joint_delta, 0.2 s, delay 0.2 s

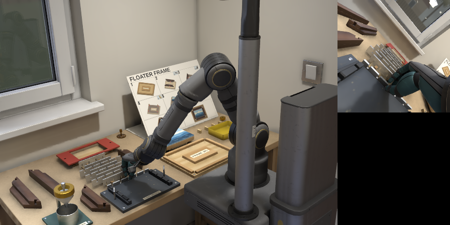R joints -90 22 -32 130 -84 32 137, 363 277 33, 23 0 -97, 97 0 23, 7, tips 13 30 105, 18 49 105, 3 49 105. Torso joints 523. Base. Camera -700 928 749, 73 -58 -36, -63 -77 -4

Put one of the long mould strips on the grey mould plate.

R485519480498493485517499t500500499i500500500m500500501 B500500500
